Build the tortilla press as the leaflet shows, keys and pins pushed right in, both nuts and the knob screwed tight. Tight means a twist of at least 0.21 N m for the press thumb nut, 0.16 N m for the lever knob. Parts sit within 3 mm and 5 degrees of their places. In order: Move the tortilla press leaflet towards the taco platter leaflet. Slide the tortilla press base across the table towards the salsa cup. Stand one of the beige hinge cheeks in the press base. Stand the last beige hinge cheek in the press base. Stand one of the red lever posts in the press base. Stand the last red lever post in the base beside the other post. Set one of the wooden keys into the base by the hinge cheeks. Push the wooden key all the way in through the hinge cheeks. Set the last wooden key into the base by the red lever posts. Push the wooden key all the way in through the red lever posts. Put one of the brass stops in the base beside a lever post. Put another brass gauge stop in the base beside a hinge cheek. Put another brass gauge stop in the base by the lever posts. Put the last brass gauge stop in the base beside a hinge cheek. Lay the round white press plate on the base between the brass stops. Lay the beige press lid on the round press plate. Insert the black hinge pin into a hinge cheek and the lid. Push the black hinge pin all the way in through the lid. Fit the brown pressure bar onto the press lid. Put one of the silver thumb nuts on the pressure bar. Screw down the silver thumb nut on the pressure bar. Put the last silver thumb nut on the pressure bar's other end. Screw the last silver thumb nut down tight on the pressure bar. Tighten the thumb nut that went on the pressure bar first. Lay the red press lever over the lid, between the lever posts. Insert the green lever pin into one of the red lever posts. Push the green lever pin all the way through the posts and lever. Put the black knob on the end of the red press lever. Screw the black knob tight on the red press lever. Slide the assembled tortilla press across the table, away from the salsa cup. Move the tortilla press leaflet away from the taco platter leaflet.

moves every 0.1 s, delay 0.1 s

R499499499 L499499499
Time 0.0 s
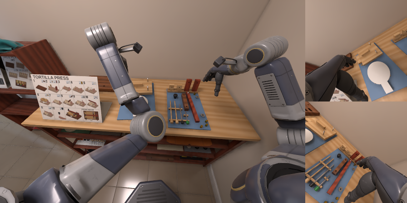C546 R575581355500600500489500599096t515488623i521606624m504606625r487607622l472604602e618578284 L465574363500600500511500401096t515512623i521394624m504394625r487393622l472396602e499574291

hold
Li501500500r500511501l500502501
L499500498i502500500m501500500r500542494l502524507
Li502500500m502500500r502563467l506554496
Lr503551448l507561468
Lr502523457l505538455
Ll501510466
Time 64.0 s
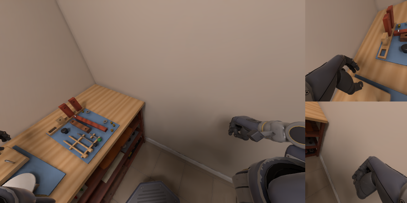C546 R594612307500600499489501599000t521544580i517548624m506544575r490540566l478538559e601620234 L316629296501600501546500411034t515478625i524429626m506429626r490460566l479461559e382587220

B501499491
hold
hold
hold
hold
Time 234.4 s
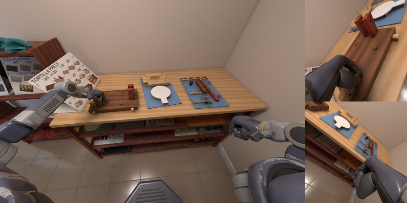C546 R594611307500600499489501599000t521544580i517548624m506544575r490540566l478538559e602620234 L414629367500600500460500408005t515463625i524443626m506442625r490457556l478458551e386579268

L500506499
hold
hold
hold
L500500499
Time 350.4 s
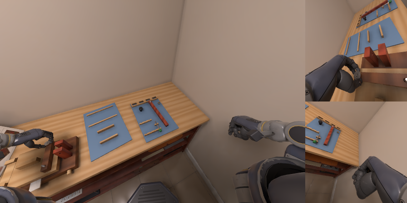C546 R594611307500600499489501599000t521544580i517548624m506544575r490540566l478538559e602620235 L351647305501600501439501421018t518469623i524435625m506436624r490457556l478458551e387601234

L501499499500536501500t498471488i497517494m499513494e486470535
L501499499501530501500t498468485i497519493m499514493
L500499499501516500500t496468485m500513494
hold
Lt493469486
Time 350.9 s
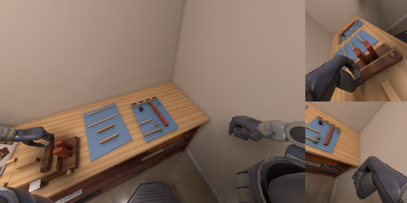C546 R594611307500600499489501599000t521544580i517548624m506544575r490540566l478538559e602620234 L351647305501600501412501452017t522468623i522435625m506437624r490457556l478458551e383591246

hold
Lt492469485
L501499499500500501500t491470486i499519493m500511495
L501499499500494500500t489473488i499518494m500510496
L500499498500488500500t489474489i499517494m500509496
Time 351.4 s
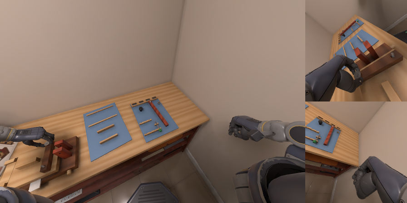C546 R594611307500600499489501599000t521544580i517548624m506544575r490540566l478538559e602620234 L351647305501600501415501448017t520468623i523435625m506437624r490457556l478458551e383593245

L500499499500485500500t489476490i499515495
L500499499500485500500t490478491i499514495m500510496
L500499500500490500500t491479492i498513496m500510496
Lt495484494i498510497m500508497
Lt498493498i499503499m500503499
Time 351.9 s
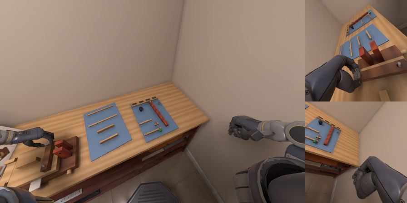C546 R594611307500600499489501599000t521544580i517548624m506544575r490540566l478538559e602620235 L351647305501600501428501431018t515469624i524436625m506435624r490457556l478458551e385597239

Lt502500500i500499500m500499500
Lt501501500i500497500m500498500
Lt500502500i500497500m500497500
Lt499503500i500496500m500496500
Lt499506500i500495500m500496500r500501502l500501501
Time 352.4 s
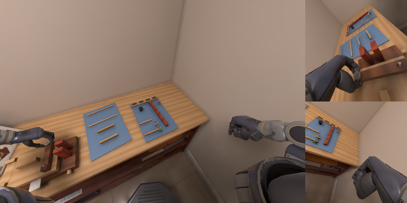C546 R594611307500600499489501599000t521544580i517548624m506544575r490540566l478538559e602620235 L351647305500600501427501431025t517472624i524432625m506431625r490457556l478458551e385597239

Lt499506500i500498500m500498500r500502506l501502505
Lt499504500r500501505l500501504
L501499498500501500500i500500501r500501503l500501503
L501499498500502500500r500502503l501502503
Lr500502504l501502503
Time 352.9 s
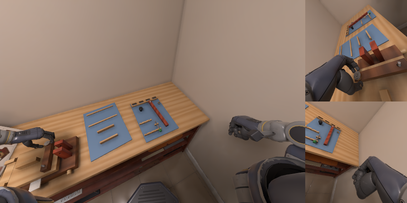C546 R594611307500600499489501599000t521544580i517548624m506544575r490540566l478538559e602620235 L351647305501600501426501432033t516477624i524429626m506429625r490460562l478461556e385597239

L501500499500499500500
Lr500500502l500500501
Lm501500501r500499501l500499501
Lr500499501
Ll500499501
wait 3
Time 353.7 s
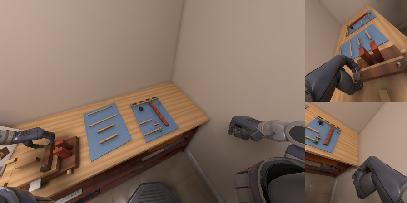C546 R594611307500600499489501599000t521544580i517548624m506544575r490540566l478538559e602620235 L351647305501600501427501432033t515478624i524429626m507429626r490460566l478461559e385597239

L501499500
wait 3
L501488499
L501478499e497492495
L501476498e496491495
L501479498e497493497
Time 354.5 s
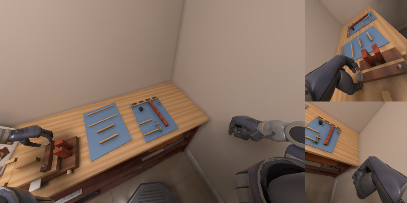C546 R594611307500600499489501599000t521544580i517548624m506544575r490540566l478538559e602620234 L352640305500600500427501432033t515478624i524429626m507429626r490460566l478461559e384595237

L501487499e498496499
hold
hold
hold
B500500498
B501499490
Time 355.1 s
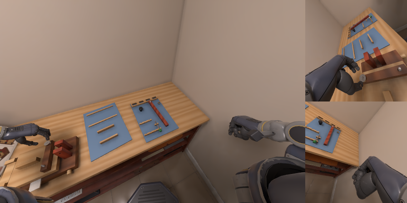C546 R594611307500600499489501599000t521544580i517548624m506544575r490540566l478538559e602620235 L352637305501600501427501432033t515478624i524429626m507429626r490460566l478461559e383594237

B502498480
B503497469
B503496459
L501498500 B504495450
B505494443
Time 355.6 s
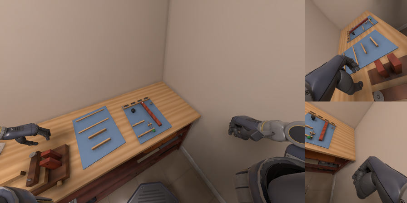C546 R594611307500600499489501599000t521544580i517548624m506544575r490540566l478538559e603620235 L352637305501600501427501432033t515478624i524429626m507429626r490460566l478461559e383594237

B505494436
B505493430
B506492425
B507492423
B507492421
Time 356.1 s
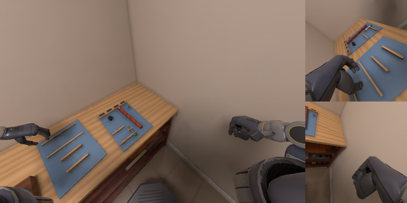C546 R594611307500600499489501599000t521544580i517548624m506544575r490540566l478538559e602620235 L351637305501600501427501432033t515478624i524429626m507429626r490460566l478461559e383594237

B506492421
B506492423
B506493427
B505493431
B505494437
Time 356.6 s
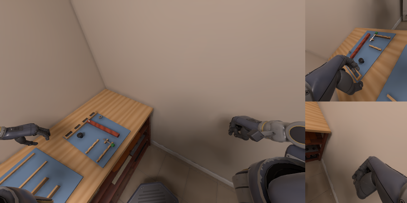C546 R594611307500600499489501599000t521544580i517548624m506544575r490540566l478538559e601620237 L351637305501600500427501432033t515478624i524429626m507429626r490460566l478461559e382593233

B505495444
B504496452
B503496461
B502497471
L501499498 B502498482
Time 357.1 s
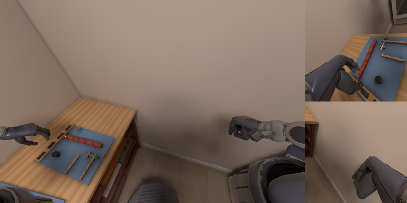C546 R594611307500600499489501599000t521544580i517548624m506544575r490540566l478538559e602620234 L351637305501600500427501432033t515478624i524429626m507429626r490460566l478461559e383593237

B501499492
hold
hold
hold
hold
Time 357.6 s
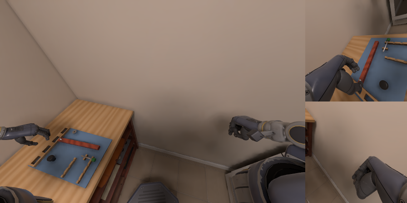C546 R594611307500600499489501599000t521544580i517548624m506544575r490540566l478538559e602620235 L352637305501600501427501432033t515478624i524429626m507429626r490460566l478461559e383594237

hold
L504504508500496500500
L508511518500491500500
L512518528500487500500
L514523536500483501500
L515529539500481501500
